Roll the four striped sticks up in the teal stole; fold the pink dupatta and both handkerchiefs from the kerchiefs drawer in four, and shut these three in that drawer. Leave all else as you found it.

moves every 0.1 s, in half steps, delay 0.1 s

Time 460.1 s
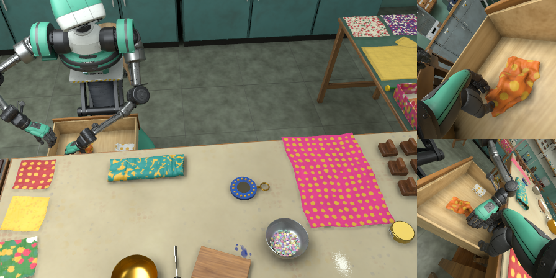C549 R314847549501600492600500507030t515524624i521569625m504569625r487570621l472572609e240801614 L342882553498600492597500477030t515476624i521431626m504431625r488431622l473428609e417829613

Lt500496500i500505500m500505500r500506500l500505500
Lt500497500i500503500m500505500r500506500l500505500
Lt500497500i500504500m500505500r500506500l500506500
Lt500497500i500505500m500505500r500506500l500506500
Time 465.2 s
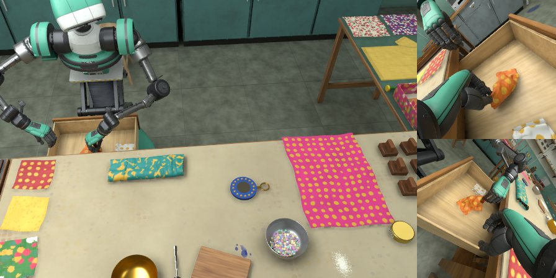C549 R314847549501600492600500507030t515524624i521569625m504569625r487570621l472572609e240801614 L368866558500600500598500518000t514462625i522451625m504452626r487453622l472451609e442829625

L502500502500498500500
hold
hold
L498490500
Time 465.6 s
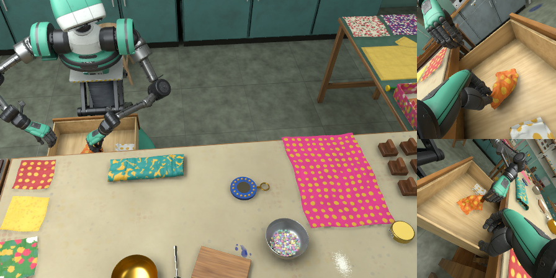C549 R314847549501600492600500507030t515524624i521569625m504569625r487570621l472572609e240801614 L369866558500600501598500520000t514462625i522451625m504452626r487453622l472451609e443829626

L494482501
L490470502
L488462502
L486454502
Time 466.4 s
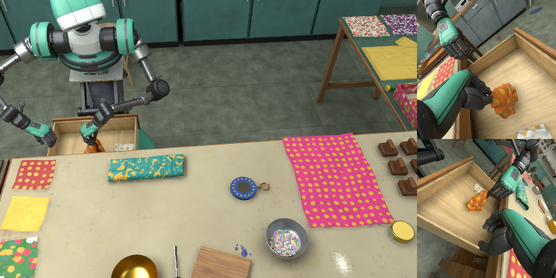C549 R314847549501600492600500507030t515524624i521569625m504569625r487570621l472572609e240801614 L365851559500600500598500520000t514462625i522451625m504452626r487453622l472451609e442826622

L486452504
L486452504
L488452504498500502500
L491452506499498504500
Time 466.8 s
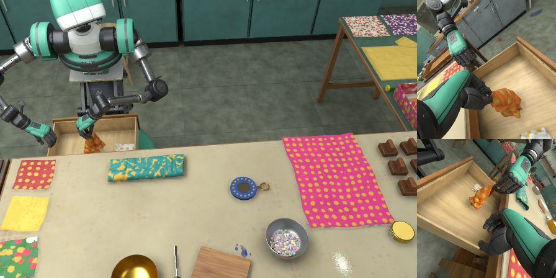C549 R314847549501600492600500507030t515524624i521569625m504569625r487570621l472572609e240801614 L362840560499600500598500520000t514462625i522451625m504452626r487453622l472451609e440823618

L491450506499496506500
L493452505499496506500
L493452505499496508500
L493452507498496511500
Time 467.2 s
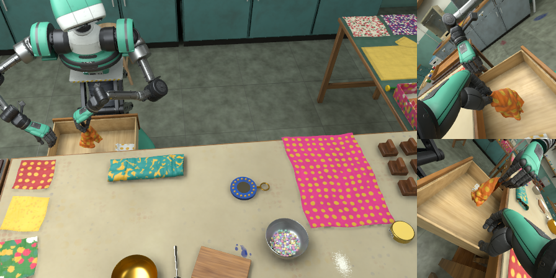C549 R314847549501600492600500507030t515524624i521569625m504569625r487570621l472572609e240801614 L360830561495600499597505522000t514462625i522451625m504452626r487453622l472451609e440821616

L493452507498494511500
L493454507498494511500
L493456505498494511500
L495466505497496509500
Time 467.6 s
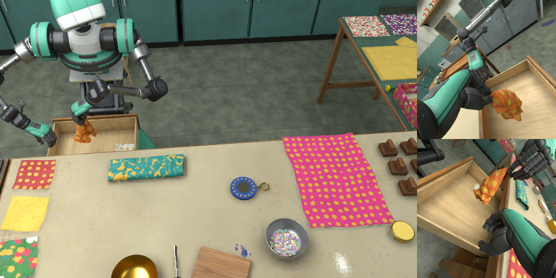C549 R314847549501600492600500507030t515524624i521569625m504569625r487570621l472572609e240801614 L358820563487599497596513526000t514462625i522451625m504452626r487453622l472451609e440820615

L497478505499496506500
L500488502499498504500
hold
L500500500
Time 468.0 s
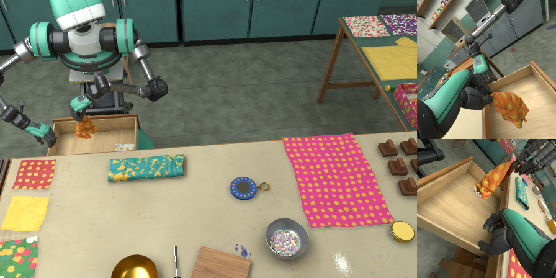C549 R314847549501600492600500507030t515524624i521569625m504569625r487570621l472572609e240801614 L357815563483598495594518528000t514462625i522451625m504452626r487453622l472451609e441820615

hold
hold
hold
hold
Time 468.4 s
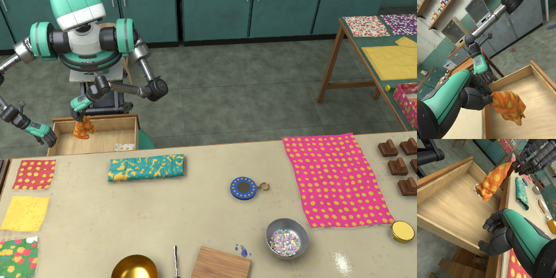C549 R314847549501600492600500507030t515524624i521569625m504569625r487570621l472572609e240801614 L357816563483598496594518528000t514462625i522451625m504452626r487453622l472451609e441820615

hold
hold
hold
hold
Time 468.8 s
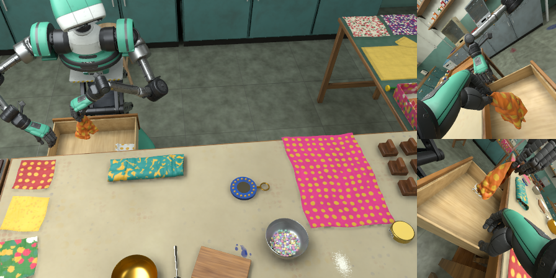C549 R314847549501600492600500507030t515524624i521569625m504569625r487570621l472572609e240801614 L357816563483598496594518528000t514462625i522451625m504452626r487453622l472451609e441820615

hold
hold
hold
hold
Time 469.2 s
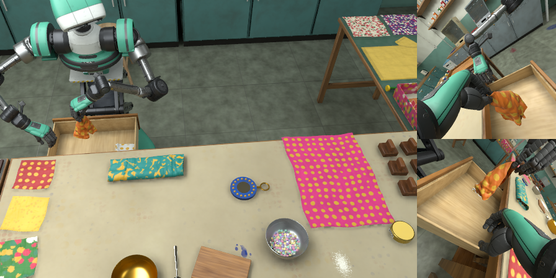C549 R314847549501600492600500507030t515524624i521569625m504569625r487570621l472572609e240801614 L357816563483598496594518528000t514462625i522451625m504452626r487453622l472451609e441820615

hold
hold
hold
hold
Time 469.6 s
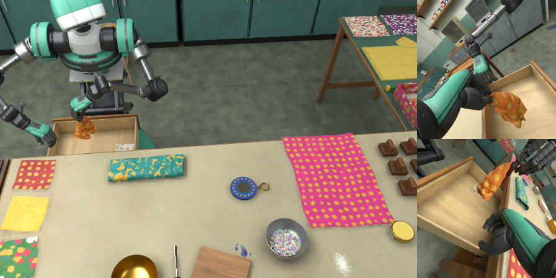C549 R314847549501600492600500507030t515524624i521569625m504569625r487570621l472572609e240801614 L357816563483598496594518528000t514462625i522451625m504452626r487453622l472451609e441820615

hold
hold
L498500500
R496496501500502500500 L494502499
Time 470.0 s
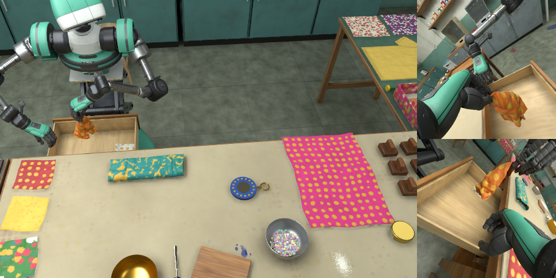C549 R314847549501600492600500507030t515524624i521569625m504569625r487570621l472572609e240801614 L357816563483598496594518528000t514462625i522451625m504452626r487453622l472451609e441820615

R490492502502506500500 L486506498500502498500
R482486503504510499500 L475512498501504496500
R478480501506514499500 L467516497501504496500
R476478502506516499500 L463518498501504496500
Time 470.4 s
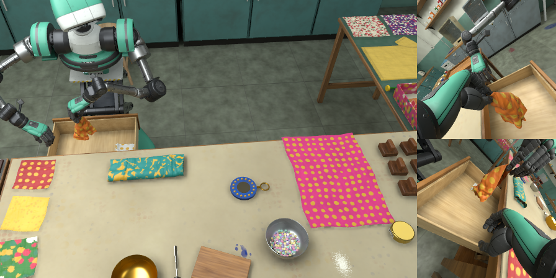C549 R311844549500600493600500502030t515524624i521569625m504569625r487570621l472572609e239800615 L353818563485599497595515526000t514462625i522451625m504452626r487453622l472451609e438820614

R474478502506516501500 L463520498501506496500
R476478504506516501500 L463524498499506494500
R478480503506514499500 L465528499499504494500
R482484501504510499500 L469532499501504496500
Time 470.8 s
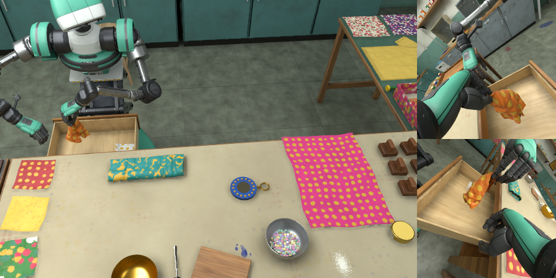C549 R306840550500600498599500490030t515524624i521569625m504569625r487570621l472572609e236797618 L345823562489599498597512522000t514462625i522451625m504452626r487453622l472451609e433820611

R488488500502508500500 L474534500502504498500
R494494501 L480538501500504498500
L486540502500502498500
L492542503
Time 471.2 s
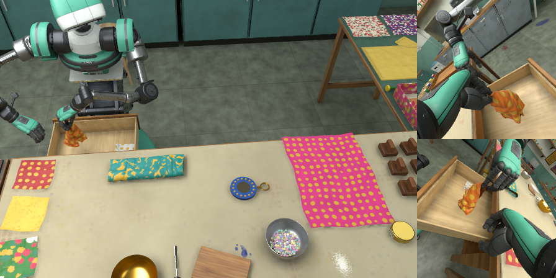C549 R304838550500600499599500485030t515524624i521569625m504569625r487570621l472572609e234795620 L340831562491600499598509519000t514462625i522451625m504452626r487453622l472451609e429821610

L501542504
L505544505
L507542507
L507542505
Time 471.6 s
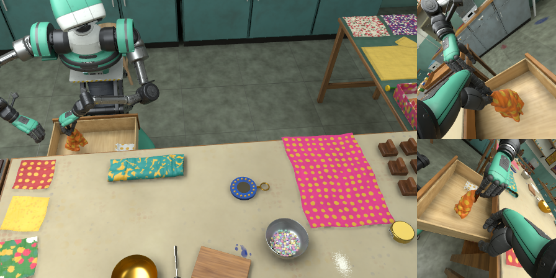C549 R304838550500600499599500485030t515524624i521569625m504569625r487570621l472572609e234795620 L340840563491600499598509520000t514462625i522451625m504452626r487453622l472451609e429825613

L511542504
L515540506
L521536507
L528532508
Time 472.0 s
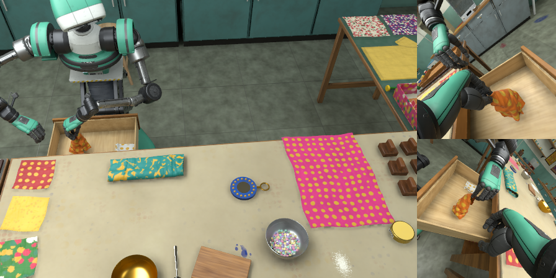C549 R304838550500600499599500485030t515524624i521569625m504569625r487570621l472572609e234795620 L343849564491600499598509520000t514462625i522451625m504452626r487453622l472451609e432828618

L532528509
L536524508
L538522508
L536522508
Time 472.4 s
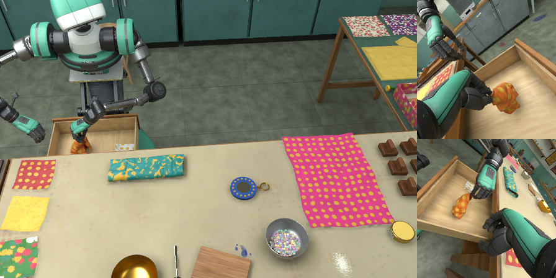C549 R304838550500600499599500485030t515524624i521569625m504569625r487570621l472572609e234795620 L350855566491600499598509520000t514462625i522451625m504452626r487453622l472451609e437830623

L536524510
L536524512
L535524515502500498500
L533522515501500496500
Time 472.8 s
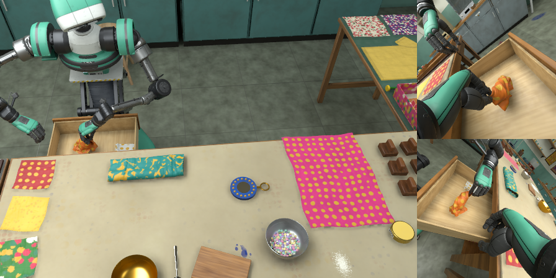C549 R304838550500600499599500485030t515524624i521569625m504569625r487570621l472572609e234795620 L358861568492600499598509520000t514462625i522451625m504452626r487453622l472451609e443830629

L529524518501500496500
L522528523501500496500
L514532526501500496500
L511532529501500494500
